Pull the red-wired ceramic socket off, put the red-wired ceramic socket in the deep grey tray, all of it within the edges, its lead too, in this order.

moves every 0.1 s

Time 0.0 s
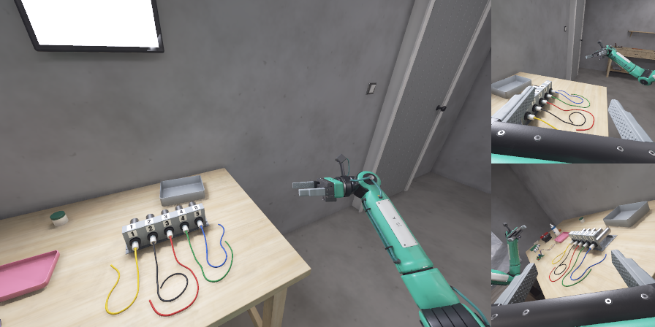C528 R543597387401510504508539592110e613630301 L394582303575508566565511425110e384650219

R500499499 L500499499
B504499505
B515498517
B528496533
B540495547
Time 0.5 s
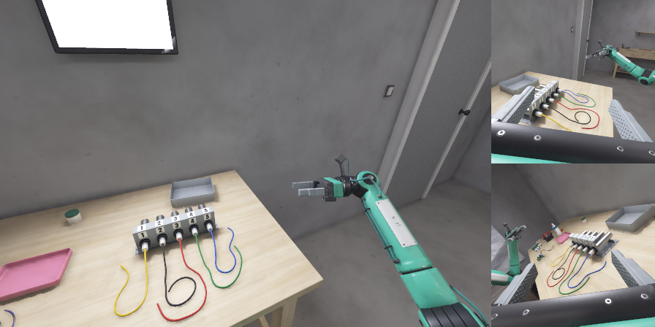C528 R543597388401510505508539592110e614630299 L393582303575508566565511425110e384650220

B548494556
B553494561
B551494559
L500499496 B546495554
B537496544
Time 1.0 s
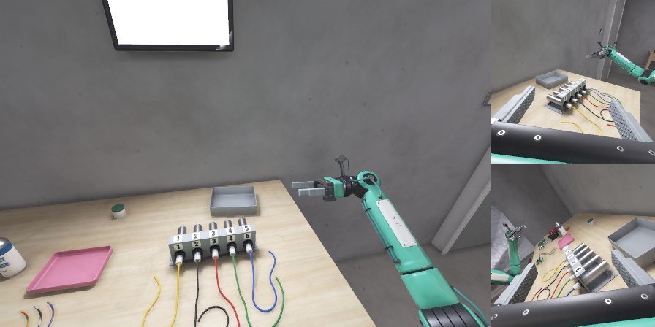C528 R543597386401510504508540591110e614630296 L394582302575508566565510425110e385650217

B525497530
B511498514
hold
hold
hold
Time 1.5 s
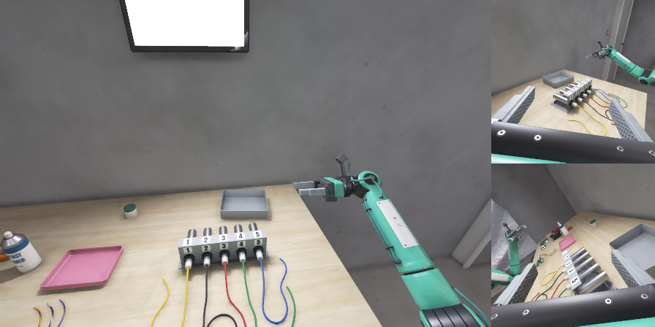C528 R543597387401510504508539592110e613630301 L394582302575507566565511425110e384651219

hold
hold
hold
hold
hold
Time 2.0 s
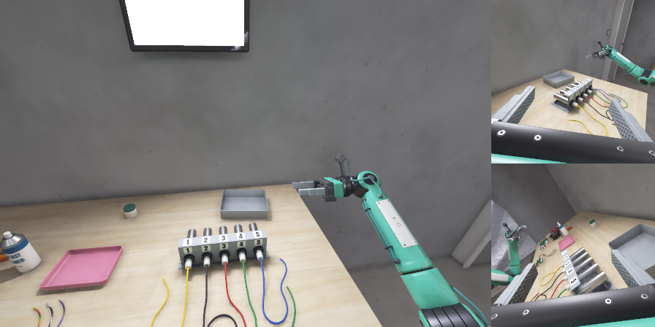C528 R543597387401510504508539592110e613630301 L394582303575508566565511425110e384650219

hold
R495501496499502498500
R490502492498505495496
R484504487497509492500
R480507483496511489491
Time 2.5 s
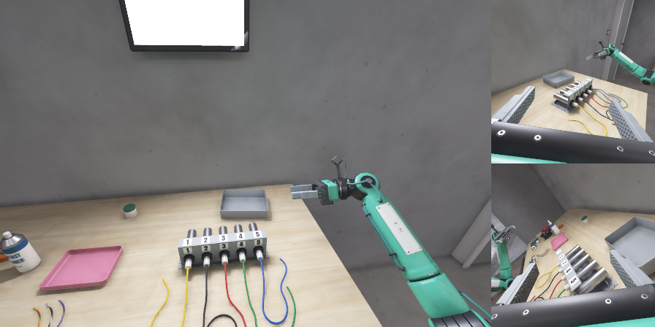C528 R539598384402517512518541589106e616630298 L394582303575508566565511425110e384650218

R478507481496512488500
R478507482496512488491
R477507482496512488500e511493496
R477508481495513488490
R478508481495513488500
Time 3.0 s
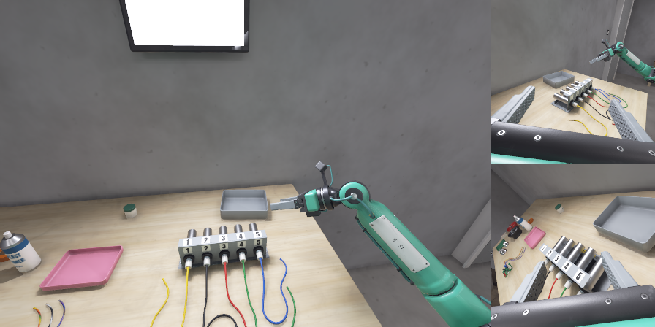C528 R525604373416543533550540576081e624627294 L394582303575508566565511425110e384650219

R478507481495512488490
R479506481495512488500
R478506481496512488490
R479507481496512488500
R479507480495512488492
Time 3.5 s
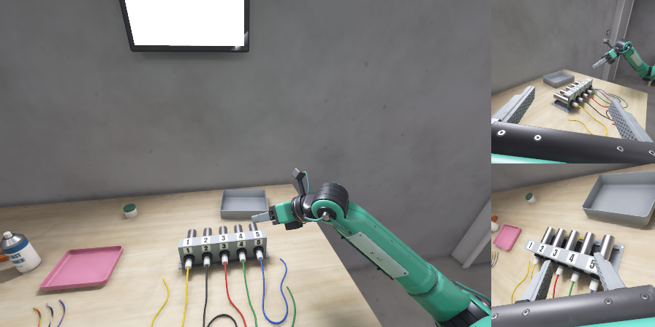C528 R514607364435561545572533561061e618624303 L394582303575508566565511425110e384650219

R479506480495512488500
R479505480496513488494
R479506480496513488500
R479507479495512488500e458493529
R479508480495512488500e463481531
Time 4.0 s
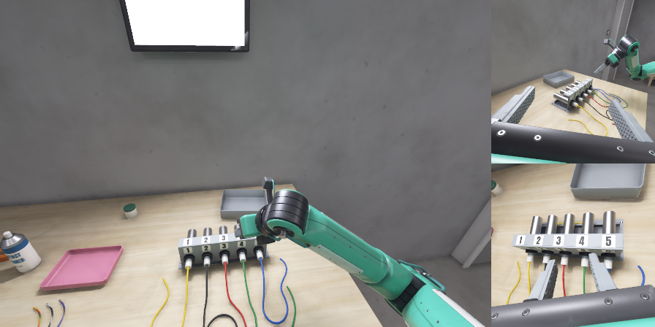C528 R501612352465578551592517536047e598622318 L394582303575508566565511425110e385650219

R480509481495512488500e466473531
R481512482496512488500e465472528
R482516484496512488497e466474524
R484521490497509492500e476478517
R486524496498505496500e488482511
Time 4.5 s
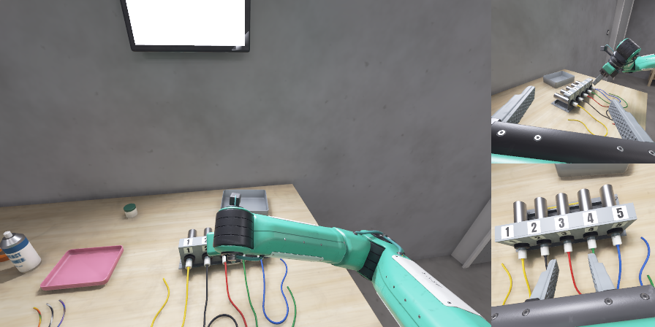C528 R491622345491586550599501516044e581608331 L394582303575507566565510425110e385650219

R492521500e497485507
R498514501499500500500e504488504
R501508501e504492502
hold
R500499499
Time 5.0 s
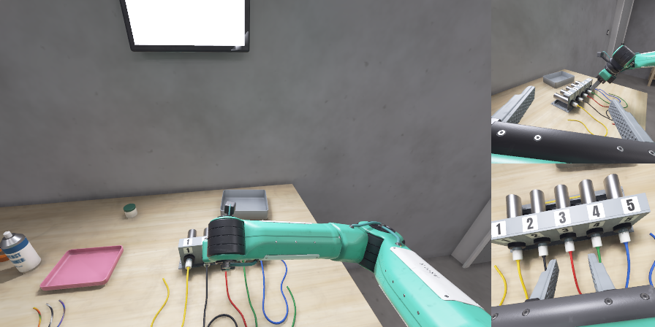C528 R489627346493587550599500515044e581603334 L394582303575508566565511425110e385650219

hold
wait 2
R502499499
R502499498
R502499498
hold
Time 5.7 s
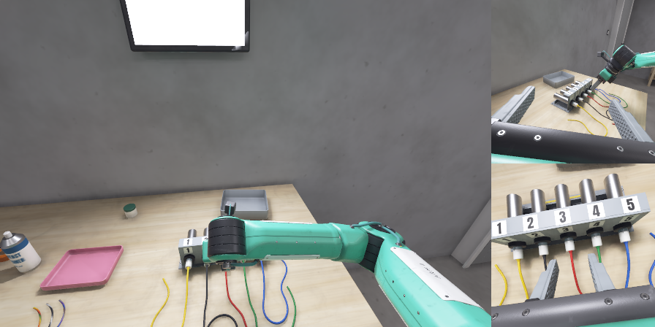C528 R489627346492587549599500515044e581603334 L394582303575507566565511425110e385650219

hold
R500505503e501493502
R498512506500500500493e502487504
R496521511e502484505
R496528514500500500497e501493502
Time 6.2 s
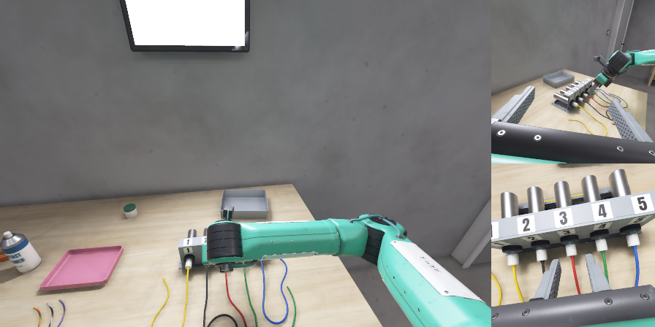C528 R487633349493587549599500515037e582598335 L394582303575507566565511425110e385650219

R497528513e500503499
R498524510
R499516507
R500510504
R501505501
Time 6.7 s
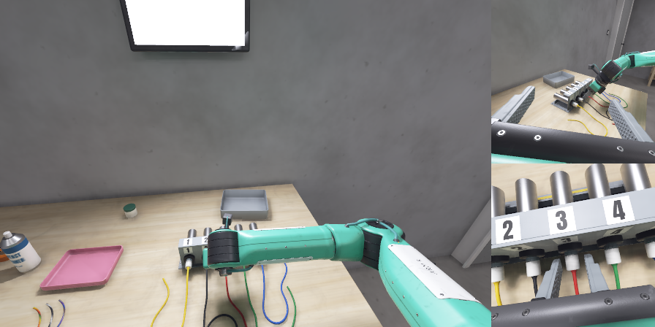C528 R486645354493587549599500515034e582601334 L394582303575508566565511425110e385650218

R502501500500500500497
R501499499500500500497
hold
R501499499501500500469
hold
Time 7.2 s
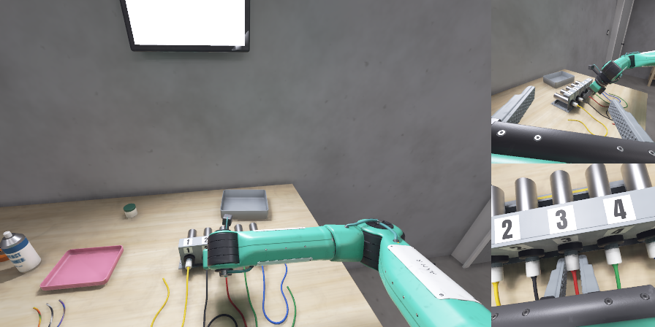C528 R486645354493587550599499515019e582601334 L394582303575507566565511425110e385650218

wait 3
R502499497
R502499494
R503499491
R503499487499500500500
R504499483
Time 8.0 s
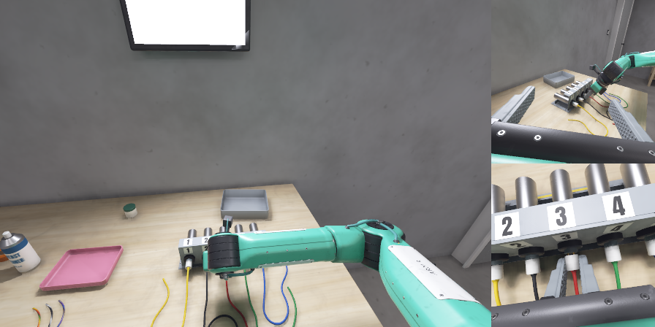C528 R486645352493586550599500515019e582601333 L394582302575508566565510425110e385650218

R504499484
R502499490
R501499493
R501499495
hold
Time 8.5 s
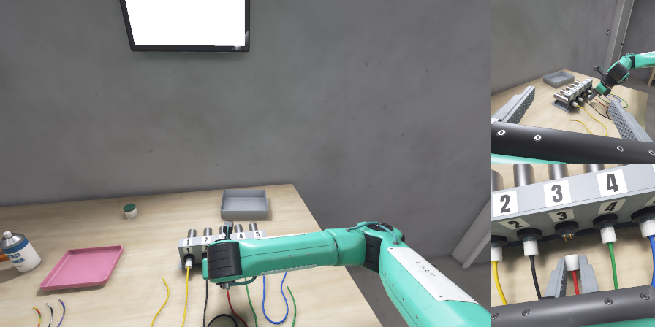C528 R487645347493587549599500515019e582602334 L394582303575507566565510425110e385650218

hold
hold
R501494500
R501488500
R502481501500499501500
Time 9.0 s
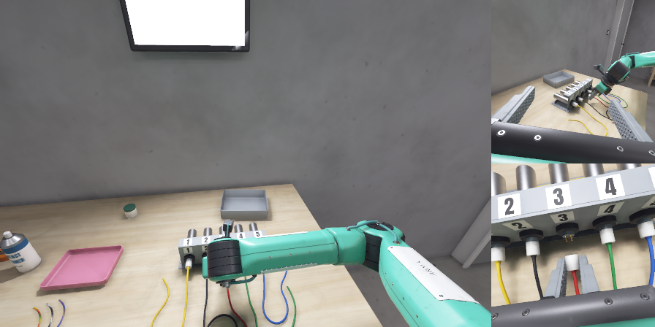C528 R487643347493587550599500515019e582602334 L394582303575508566565511425110e385650219

R503476501499498500500
R504470503499498500500
R503463504499498500500
R504457506499498500500e503474507
R505452508499498500500
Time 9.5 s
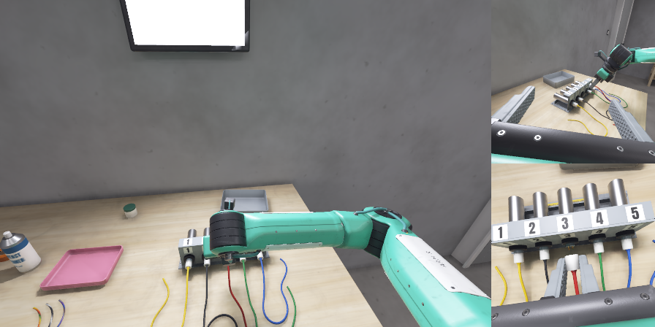C528 R488627349491587548598500519019e584592337 L394582303575507566565511425110e385650218

R505450510499498500500
R506451512499499500500e503465505
R507451514e505458504
R507450517e505459503 Le499500501
R508451518500502500500e506456501 Le497502501
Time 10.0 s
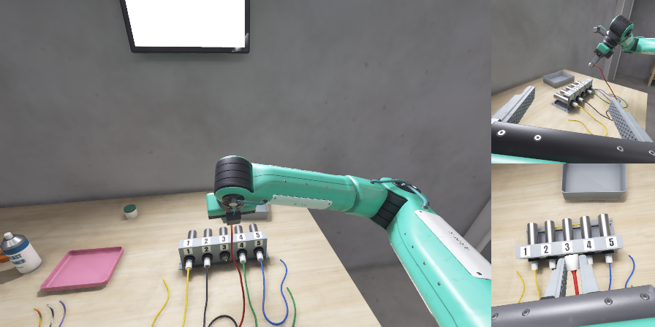C528 R491602356490588546598500521019e586573339 L394583303575507566565511425110e385651218

R508453520500503500500e505459499
R509452522500504500500e501465498
R510454524501505500500e501463496
R510455526502506500500e501464495
R510457528502507501500
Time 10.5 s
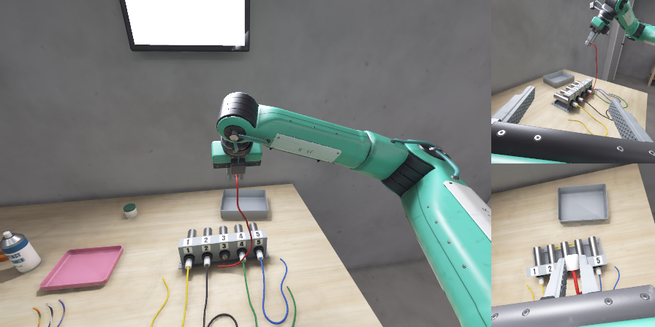C528 R495575368493588547599500514019e587550338 L394582303575507566565511425110e385650218

R511461531502508500500
R513465534503508500500
R514469537504508500500
R515475538504508500500
R515482541503507500500
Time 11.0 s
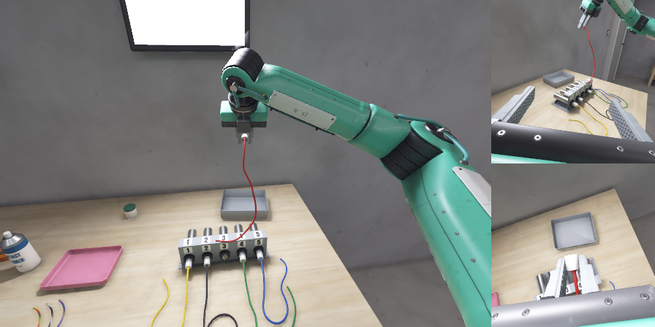C528 R502555390501586552600500497019e584541336 L394582303575507566565511425110e385650218

R516488544504507500500
R517494546504506500500
R517499546504506500500
R517504547503505500500
R516508546503504500500
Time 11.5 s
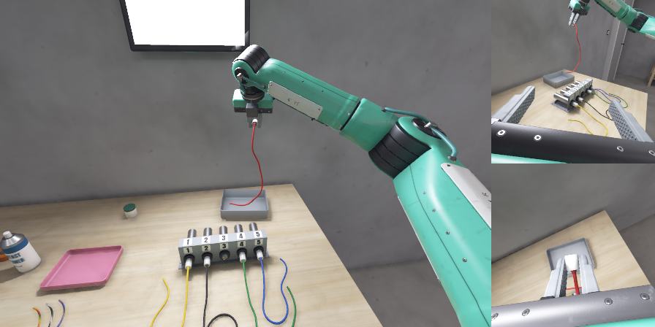C528 R510552416508583555599500486019e578540337 L394582302575508566565511425110e385650218

R515509541503503500500
R514509535503502499500
R511507528
R509506523501501500500
R506505517
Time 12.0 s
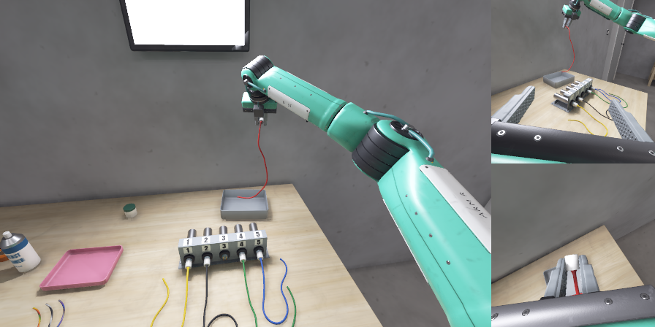C528 R517556434511582557598500482019e571542338 L394582302575508566565511425110e385650218

R505504511501500500500
R503502505
hold
hold
hold
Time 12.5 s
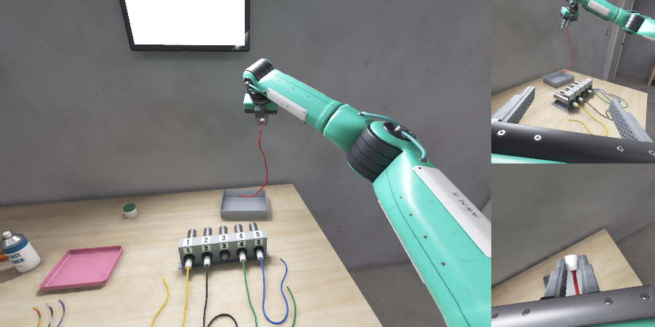C528 R518558438511581558598500481019e569543339 L394582302575508566565511425110e385650218

hold
hold
hold
hold
hold
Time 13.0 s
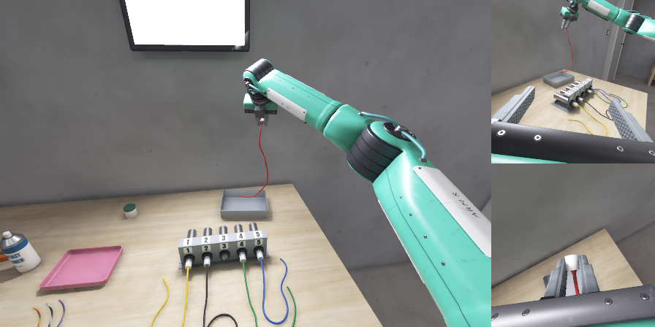C528 R518558438511581558598500481019e569543339 L394582302575508566565511425110e385650218

hold
hold
hold
hold
hold
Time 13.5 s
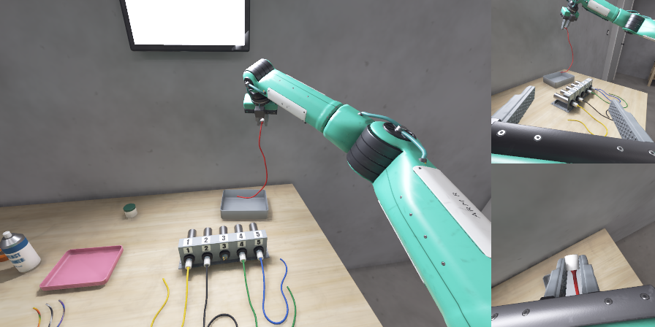C528 R518558438511581558598500481019e569543339 L394582302575508566565511425110e385650218

hold
hold
hold
hold
hold
